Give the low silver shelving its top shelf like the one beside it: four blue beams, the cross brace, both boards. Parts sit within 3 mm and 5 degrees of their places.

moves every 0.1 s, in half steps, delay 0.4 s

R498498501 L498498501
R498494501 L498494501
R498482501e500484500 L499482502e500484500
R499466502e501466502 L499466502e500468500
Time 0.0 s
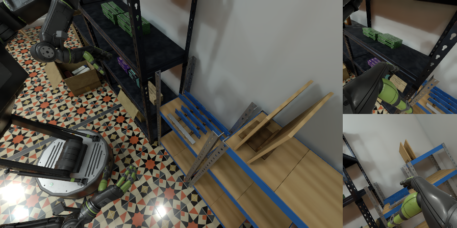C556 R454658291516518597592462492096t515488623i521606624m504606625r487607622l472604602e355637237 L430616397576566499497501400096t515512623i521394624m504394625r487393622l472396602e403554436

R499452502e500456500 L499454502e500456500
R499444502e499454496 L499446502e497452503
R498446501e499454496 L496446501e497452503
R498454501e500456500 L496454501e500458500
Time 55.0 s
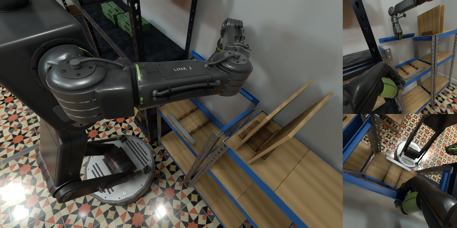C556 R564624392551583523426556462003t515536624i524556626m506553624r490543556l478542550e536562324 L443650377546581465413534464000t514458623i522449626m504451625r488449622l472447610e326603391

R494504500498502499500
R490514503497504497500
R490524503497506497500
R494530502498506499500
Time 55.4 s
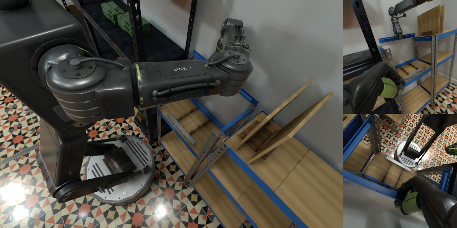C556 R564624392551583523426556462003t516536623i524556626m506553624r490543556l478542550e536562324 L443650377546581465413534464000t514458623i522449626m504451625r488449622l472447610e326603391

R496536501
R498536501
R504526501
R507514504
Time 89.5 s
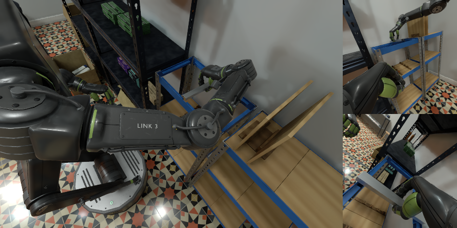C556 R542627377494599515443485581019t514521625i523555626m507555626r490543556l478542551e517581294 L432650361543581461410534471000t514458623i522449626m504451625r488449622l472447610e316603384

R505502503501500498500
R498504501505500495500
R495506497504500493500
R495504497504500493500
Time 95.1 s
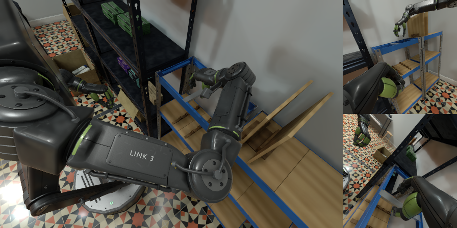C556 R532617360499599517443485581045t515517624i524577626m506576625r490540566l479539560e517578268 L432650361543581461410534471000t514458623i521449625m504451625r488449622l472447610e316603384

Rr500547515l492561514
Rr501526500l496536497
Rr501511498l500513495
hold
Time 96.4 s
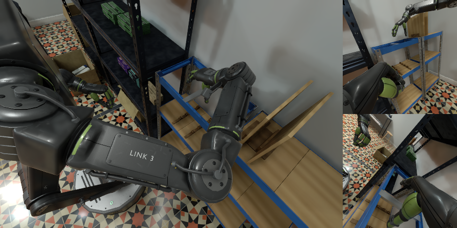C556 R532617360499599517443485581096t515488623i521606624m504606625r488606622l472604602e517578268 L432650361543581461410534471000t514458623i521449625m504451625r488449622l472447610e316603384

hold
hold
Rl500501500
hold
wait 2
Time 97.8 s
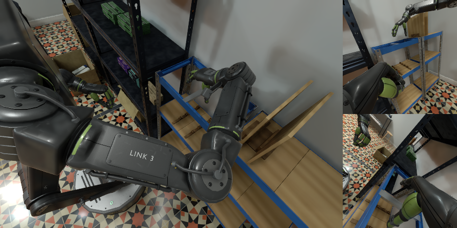C556 R532617360499599517443485581096t515488623i521606624m504606625r488606622l472605602e517578268 L432650361543581461410534471000t514458623i521449625m504451625r488449622l472447610e316603384

R476464519534542532500t500513500i500488500m500488500r500489500l501490503 L502474549499490484500
R485462513534542532500t500513500i500487500m500488500r500489500l501489502 L504476551499490484500
R495462505533542534500t500512500i500488500m500488500r500489500l500488501e476510451 L504476551499490484500
R504464499531542535500t500509500i500488500m500488500r500488500l500488500 L504474551499490484500
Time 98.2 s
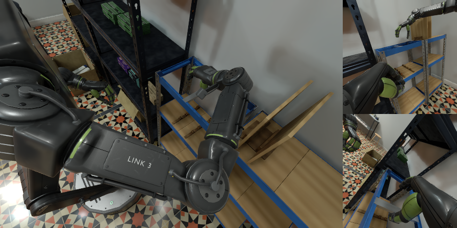C556 R529613364491595530457469585075t515503624i521591625m504596625r488596622l472597606e515581263 L432648366550578463414539468000t514458623i521449625m504451625r488449622l472447610e315601386

R510464493531544535500t500508500i500495500m500488500r500488500l500488500 L504474551499490482500
R515468487530544533500t500502500i500495500m500495500r500493500l500495500 L504476549499490482500
R521472477530544533500t500502500m500495500r500494499l500495500 L504480543500490485500
R525476470530544533500i500498500m500499500 L503484532499492490500
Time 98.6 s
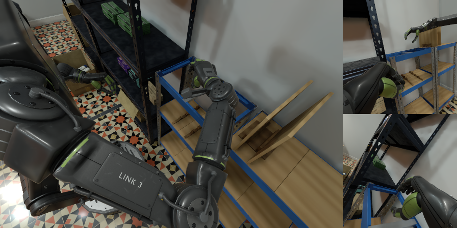C556 R525605368483580557495442581045t515518624i521576625m504580625r488582622l473584609e509585252 L434642378562571466422549461000t514458623i521449625m504451625r488449622l472447610e313598388

R527480463530544533500t501508498i500496499m500497499l500497500 L502488522500494492500
R530482458530544533500t501503500i500498500m500499500 L501492516
R529488450530544533500t501509498i500495499m500497499 L501494510499498498500
R529494442532544532500t500501500i500499500m499500500 L499498504499500498500
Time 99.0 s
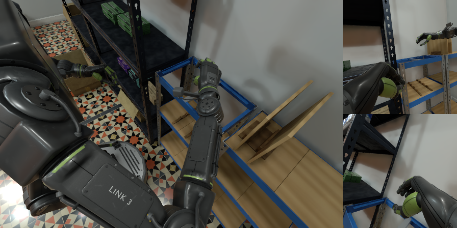C556 R529597365488561579536429560030t515524624i521568625m504570625r488571622l473573609e503587242 L435637388572562471432558456000t514458623i521449625m504451625r488449622l472447610e313597389

R526500432532546531500t499496501i500502501e430556480
R526506424531546529500i500504501m500501501e422556483
R524512418533546528500e420552488 L500498500
R521512413532548526500t500499500e419548494
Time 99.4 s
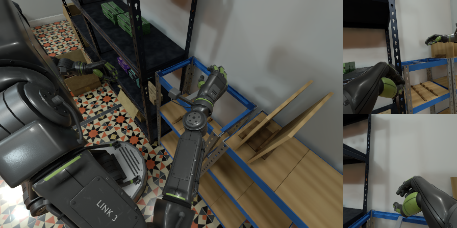C556 R536593356504540592569433526021t516530624i521565625m504567625r488568621l472570609e493593235 L436635392576559472435560453000t514458623i521449625m504451625r488449622l472447610e313597390

R513518407532548526500
R505524401534548524500
R498528392535550519500
R493532388535550519500
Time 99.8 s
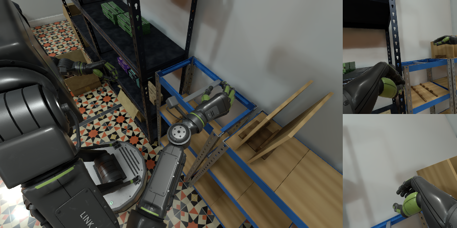C556 R542593340530520593584449484026t515526625i521567626m504568625r488568621l472570609e477604231 L436635392576559472436561453000t514458623i521449625m504451625r488449622l472447610e313597390

R491534388535550519500
R498532397532548516500
R527522440522528510500
R556510486510508507500
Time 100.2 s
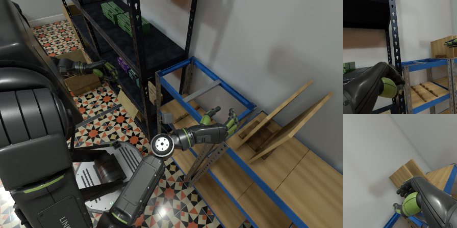C556 R545597316560506580578473443026t515526624i521568626m504568625r488568621l472570609e456614231 L436635392576559472436561453000t514458623i521449625m504451625r488449622l472447610e313597390

R559504510503498503500
R543502513501496502500
R523500508500496500500
R507498504
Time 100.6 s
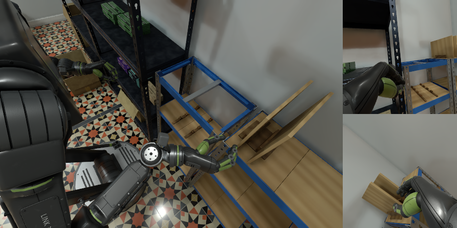C556 R546603295581499558558497419026t515526624i521568626m504568625r488568621l472570609e441619236 L435635392576559472436561453000t514458623i521449625m504451625r488449622l472447610e313597390

hold
R501498502
hold
hold
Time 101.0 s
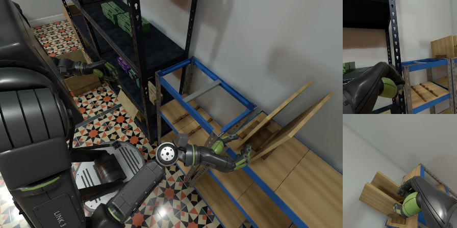C556 R555604296580500560560499420026t515526624i521568626m504568625r488568621l472570609e449619237 L436635392576559472436561453000t514458623i521449625m504451625r488449622l472447610e313597390

hold
hold
R503500503
hold
hold
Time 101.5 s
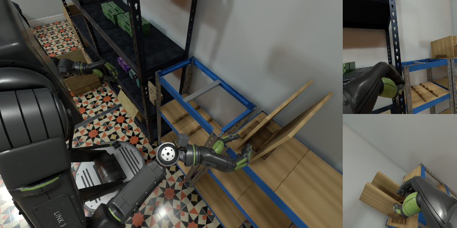C556 R555604296580500560560499420026t515526624i521568626m504568625r488568621l472570609e450619237 L436635392576559472436561453000t514458623i521449625m504451625r488449622l472447610e313597390

R501500502
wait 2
R516500512t500503500i500498500m500499500r500496500l500497500
R531500522t501509498i500494499m500497499
R545500533501500502500t500504499i500497499m500499499l500497500
R553500539t501509497i500495498m500497499
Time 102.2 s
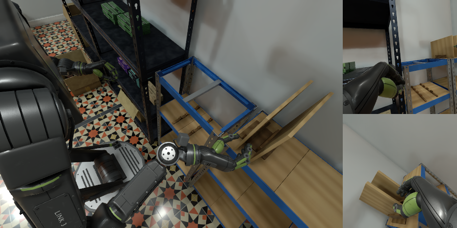C556 R556604297580500560560499420026t515526624i521568626m504568625r488568621l472570609e450620237 L436635392576559472436561453000t514458623i521449625m504451625r488449622l472447610e313597390

R555500540t500500501i500499500m500500501
R553500539499500502500t500506499i500496500m500498500
R542500532t501512496i500493498m500496499
R531498522t499494501i500503501m500499500
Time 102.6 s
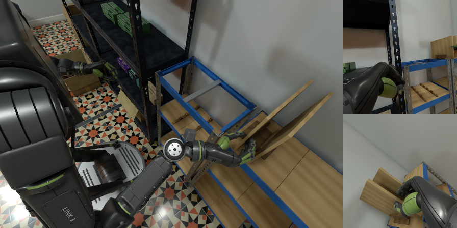C556 R562604301580500560560499420017t515532623i521563625m504566625r488565621l472567609e457621241 L436635392576559472436561453000t514458623i521449625m504451625r488449622l472447610e313597390

R519498515t499489503
R511500509t499488503i500505501
R505500505t500496501i500502500
Rt500501500
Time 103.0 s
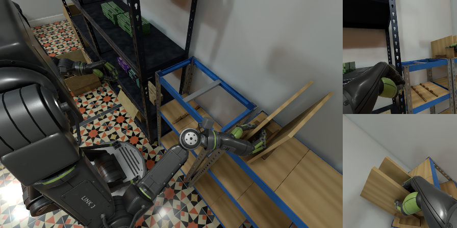C556 R573604309580501560560499420008t516538622i521559624m504563625r488564621l472567609e468623250 L436635392576559472436561453000t514458623i521449625m504451625r488449622l472447610e313597390

hold
hold
Ri500499500
hold
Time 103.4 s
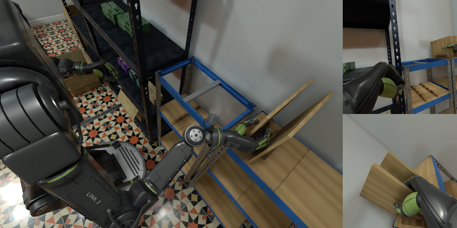C556 R576605311580501560560500420022t515528625i521565625m504564625r488564621l472567609e470623252 L436635392576559472436561453000t514458623i521449625m504451625r488449622l472447610e313597390

R499500498
hold
hold
hold
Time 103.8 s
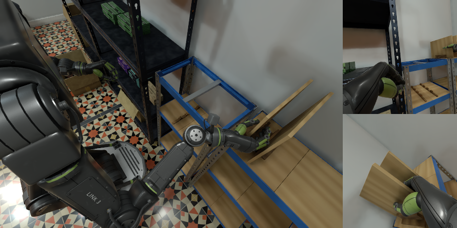C556 R576604311580501560560500420020t515529625i521565625m504564625r488564621l472567609e470623252 L436635392576559472436561453000t514458623i521449625m504451625r488449622l472447610e313597390

hold
Rt500506500i500496500m500496500r500496500l500495500
hold
Rt500506500i500495500m500495500r500496500l500495500
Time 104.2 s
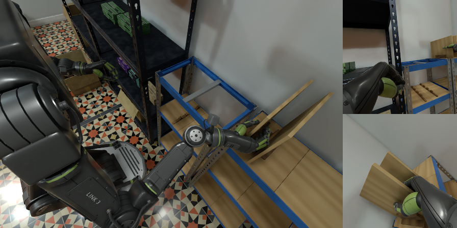C556 R576605311580501560560499420019t515530625i521564625m504564625r488564621l472567609e470623252 L436635392576559472436561453000t514458623i521449625m504451625r488449622l472447610e313597390

Rt500506500i500495500m500495500r500496500l500495500
Rt500505500i500495500m500495500r500496500l500495500
Rt500501499i500498500m500498500r500496500l500495500
Rt502518493i500492497m500497498r500495500
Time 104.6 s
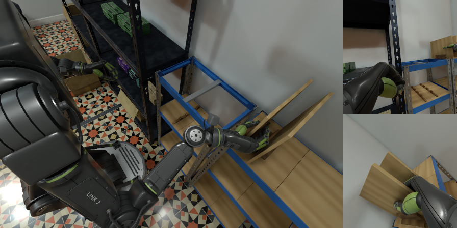C556 R576605311580501560560499420012t515534625i521561625m504561625r488561621l472563609e470623252 L436635392576559472436561453000t514458623i521449625m504451625r488449622l472447610e313597390

Rt504534483i499484493m500493496
Rt507544473i499478489m501489494r500494498l501497499
R498498501t506542474r501493497
R498490501i499477488m501488494r501492497
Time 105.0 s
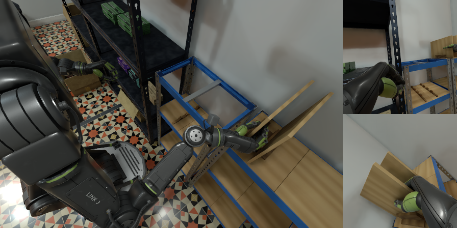C556 R576605311580501560560499420006t515536625i521557626m504557626r488557621l472557609e470623252 L436635392576559472436561453000t514458623i521449625m504451625r488449622l472447610e313597390

R499476502t506541475i500476488
R499454502
R496434501i498477488
R484430509495500495500
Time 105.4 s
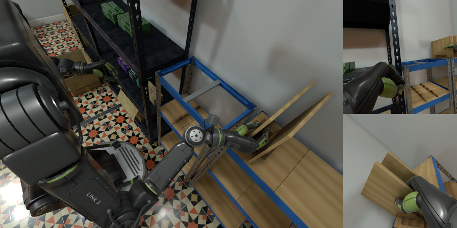C556 R576605311580501560560499420003t515539624i519557625m505557625r487556622l472555609e470623252 L436635392576559472436561453000t514458623i521449625m504451625r488449622l472447610e313597390

R464440521484500486500
R448458529473500479500
R440476532468500474500
R440490532467500472500i500474487
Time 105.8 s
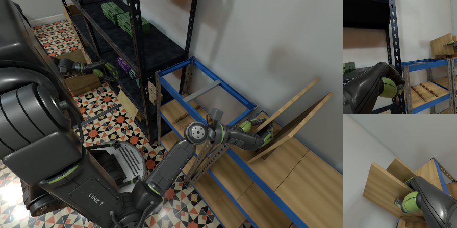C556 R576597311580502560560499420003t515539624i521556625m505556625r487556622l472555609e474621251 L436635392576559472436561453000t514458623i521449625m504451625r488449622l472447610e313597390

R442500531467498472500
R446506528467498472500
R451512524465500473500
R454514521465500473500
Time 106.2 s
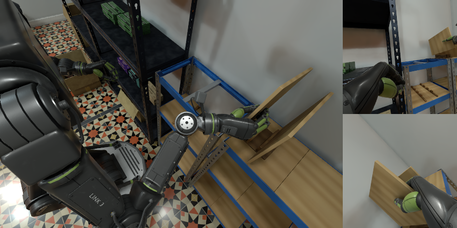C556 R566587316581502559558476422002t517540624i519558625m505555624r488552621l473553608e474620250 L436635393576559472436561453000t514458623i521449625m504451625r488449622l472447610e313597390

R454514521467498472500t502540476m500491496
R457516523467498472500
R458520520467498472500
R462522519468498469500
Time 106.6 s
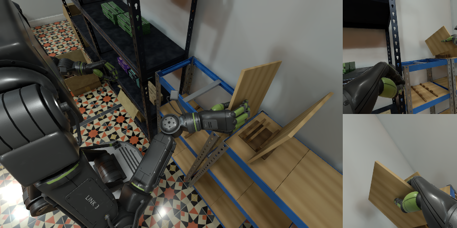C556 R554589323581502559550445433002t518540624i520558626m505555624r488551621l473553608e468621247 L436635392576559472436561453000t514458623i521449625m504451625r488449622l472447610e313597390

R467526516468496469500
R473530514470494469500
R476534511472494468500
R480536510472494466500t500539477i499472486m500490495
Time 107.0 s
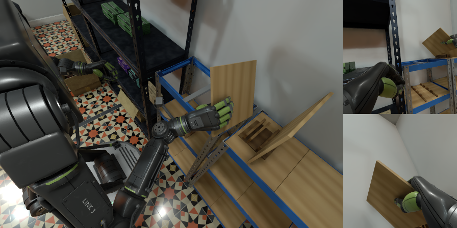C556 R544593327580501560538421451002t518540624i520558626m505555624r488552621l473553608e466619242 L436635392576559472436561453000t514458623i521449625m504451625r488449622l472447610e313597390

R480538510472492466500
R482536509472492466500
R482536509472492466500
R484532509475494470500e524484497
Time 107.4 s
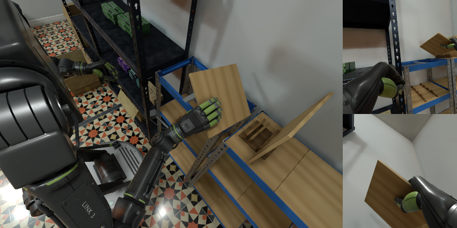C556 R537600331578498563519406473002t518540624i520559626m505556624r488552621l473553608e468616238 L436635392576559472436561453000t514458623i521449625m504451625r488449622l472447610e313597390

R486526508481494476500i498473486r501494497
R491516505487496483500
R493512504490498488500
R497504503496498493500
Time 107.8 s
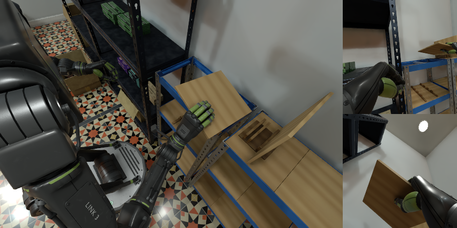C556 R533609333573494568495400495002t517540624i521559626m505556625r488553621l473553608e472612236 L436635392576559472436561453000t514458623i521449625m504451625r488449622l472447610e313597390

R498502501499498496500t499539477
R498500501499500496500
hold
hold
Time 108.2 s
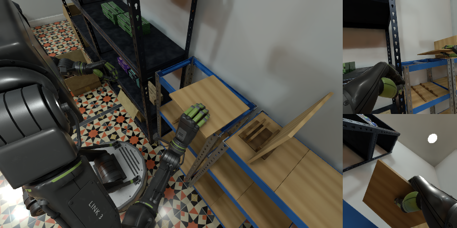C556 R530614334570492571482402507002t517540624i521559626m505556625r488552621l473553608e475610236 L436635392576559472436561453000t514458623i521449625m504451625r488449622l472447610e313597390

hold
R498514501502498506500t498538477i498472486
R496530499503498510500
R496532499503498510500
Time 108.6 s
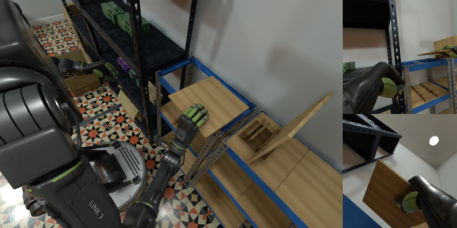C556 R530615334569492572480402508002t517540624i521559626m505556625r488553621l473553608e475610236 L436635392576559472436561453000t514458623i521449625m504451625r488449622l472447610e313597390

R498524501504500507500
R500518500
R500514500501500502500
R501510498
R503506495t497538478
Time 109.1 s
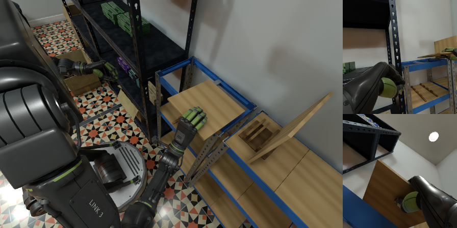C556 R529620334569495572486401507002t517540624i522558626m505556625r488553621l473553608e474612237 L436635392576559472436561453000t514458623i521449625m504451625r488449622l472447610e313597390

R505504495
R507502494501500498500
R503506497500500494500
R500512500497500490500
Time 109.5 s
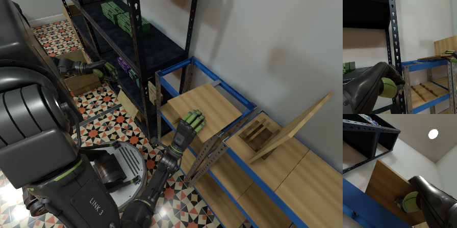C556 R530624334569496572488401506002t517540624i522558626m505556625r488553621l473553608e473613238 L436635392576559472436561453000t514458623i521449625m504451625r488449622l472447610e313597390

R498518501495500491500
R499518502497500490500
R499514502499500490500
R499512502500502492500
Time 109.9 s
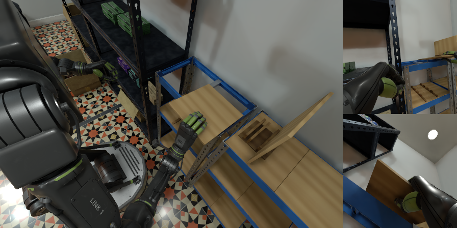C556 R530625332569495572486401506002t517540624i522558626m505556625r488553621l473553608e474613239 L436635392576559472436561453000t514458623i521449625m504451625r488449622l472447610e313597390

R501510502500502494500
R501506502t496538478m500490495r501493496
hold
hold
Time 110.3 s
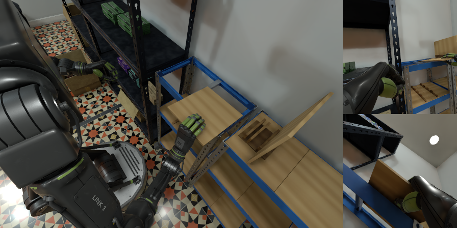C556 R530629333568492573480403509002t517540624i522558626m505556625r488553621l473553608e474615241 L436635392576559472436561453000t514458623i521449625m504451625r488449622l472447610e313597390

hold
R500502500t496520491i499485494m500495498r501497498
Rt500499500i500499500m500499500r500499500
Rt500498500i500502500m500502500r500502500l500502500
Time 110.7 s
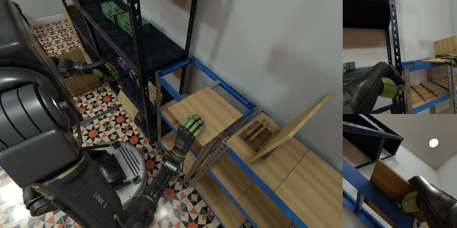C556 R530631333569490572477403509002t517540624i522559626m504556625r488553621l473553608e474616243 L436635392576559472436561453000t514458623i521449625m504451625r488449622l472447610e313597390

Rt500496500i500504500m500504500r500504500l500505500
Rt499489500i500509499m500510499r500511500l499510500
Rt499488501i499509499m500510500r500511500l499513501
Rt499492500i499508498m500506500r500509500
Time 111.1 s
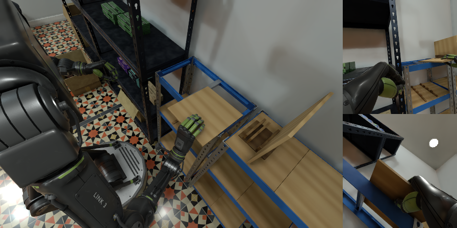C556 R530631333569490572477403509005t517539624i522560626m504557626r488554621l473553608e474616243 L436635392576559472436561453000t514458623i521449625m504451625r488449622l472447610e313597390

R500498500t499497500i500500499l500506500
Ri500497500
hold
R497500497
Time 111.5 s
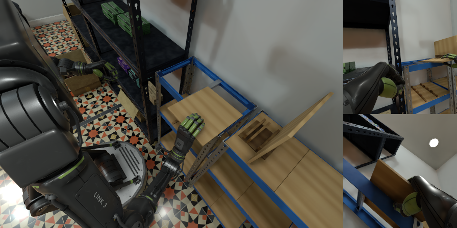C556 R530631333569490572477403509026t516528624i521570625m504567625r488565621l472566609e474616243 L436635392576559472436561453000t514458623i521449625m504451625r488449622l472447610e313597390

R492500494
R485498490
R474496482
R460496470e488482464
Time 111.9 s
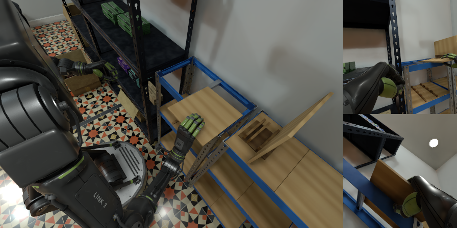C556 R530631333569490572477403509027t515526624i521568625m504568625r488568621l472569609e474616243 L436635392576559472436561453000t514458623i521449625m504451625r488449622l472447610e313597390

R444496456
R438496459498502507500
R449496473496506516500
R464498490494510524500
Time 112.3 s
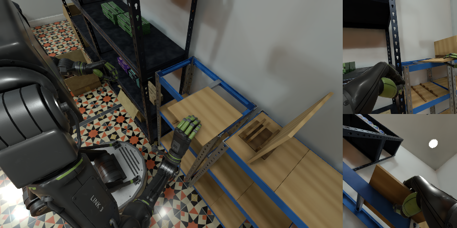C556 R525631330569490572477403509026t515526624i521568625m504568625r488568621l472569609e472615240 L436635392576559472436561453000t514458623i521449625m504451625r488449622l472447610e313597390

R476498503492512531500
R482498511491514534500
R485500513490514536500
R486500510490512532500
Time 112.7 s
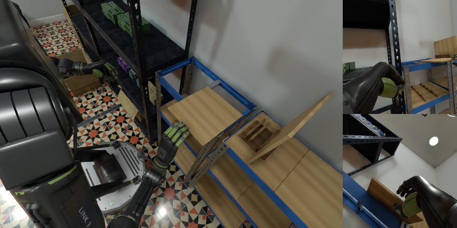C556 R514630322571498570485402512026t515526624i521568625m504568625r488568621l472569609e466610230 L436635392576559472436561453000t514458623i521449625m504451625r488449622l472447610e313598390

R488500510493510525500
R493500506495508518500
R497500505497506511500
R499498502498504507500e498498499
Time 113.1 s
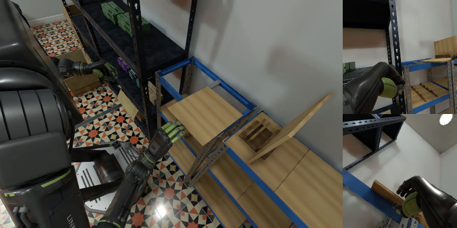C556 R510631323576522562513403519026t515526624i521568625m504568625r488568621l472569609e459608225 L436635392576559472436561453000t514458623i521449625m504451625r488449622l472447610e313598390

hold
R502500501499500502500
hold
hold
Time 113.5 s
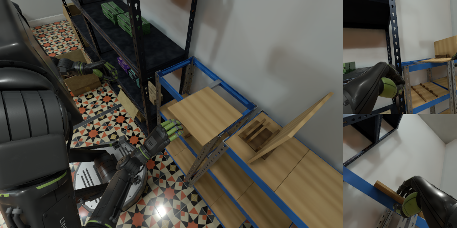C556 R508632324576533556526406521026t515526624i521568625m504568625r488568621l472569609e454608224 L435635392576559472436561453000t514458623i521449625m504451625r488449622l472447610e313598390

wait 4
R503500503
hold
hold
hold
R507500502
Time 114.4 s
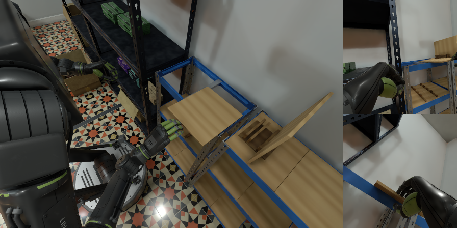C556 R508632324575535556527406522026t515526624i521568625m504568625r488568621l472569609e454607224 L435635392576559472436561453000t514458623i521449625m504451625r488449622l472447610e313597390

R512502505
R515502508
R518500512
R526500520
R535500527i500501501
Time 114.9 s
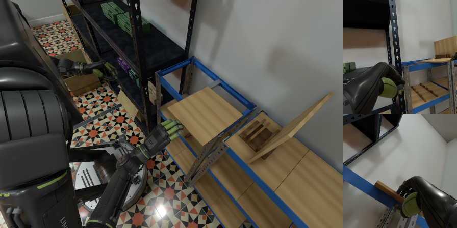C556 R508632325575535556527406522026t515526624i521568625m504568625r488568621l472569609e454607224 L435635392576559472436561453000t514458623i521449625m504451625r488449622l472447610e313597390

R539502528
R539504528
R537506529
R537508529
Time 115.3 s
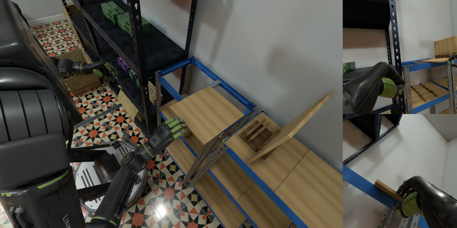C556 R512632327575535556527406522026t515526624i521567625m504568625r488568621l472569609e456610226 L435635392576559472436561453000t514458623i521449625m504451625r488449622l472447610e313597390

R537506527
R534504526
R526502520
R516500512
